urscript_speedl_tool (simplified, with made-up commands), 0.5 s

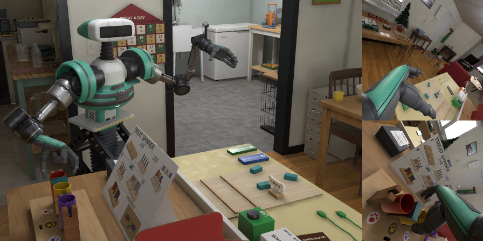R -410 603 1248, 17 91 -37, 92 -2 39, 76, tips 15 1 124, 25 92 125, 8 92 125, -10 40 61, -22 40 56. L 193 367 1946, 1 38 -93, -99 -12 -6, 96, tips 15 12 123, 21 -106 124, 4 -106 125, -13 -107 122, -28 -104 102. Base. Camera 1592, 0 32 95, 100 1 0

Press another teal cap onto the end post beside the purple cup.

right: speedl(in_tool([-0.025, 0.013, -0.061, -0.04, -0.04, 0.69]), a=5)
right: rq_move(44)
right: set_thumb([0.000, 0.002, 0.000])
right: set_index([0.000, 0.000, 0.000])
right: set_middle([-0.001, -0.002, 0.000])
right: set_ring([0.000, 0.000, 0.006])
right: set_little([-0.001, 0.001, 0.005])
left: speedl(in_tool([0.000, 0.000, 0.000, 0.00, 0.00, 0.00]), a=5)
left: rq_move(0)
left: set_thumb([0.000, 0.000, 0.000])
left: set_index([0.000, 0.000, 0.000])
left: set_middle([0.000, 0.000, 0.000])
left: set_ring([0.000, 0.000, 0.000])
left: set_little([0.000, 0.000, 0.000])
set_base([0.000, 0.000, 0.000])
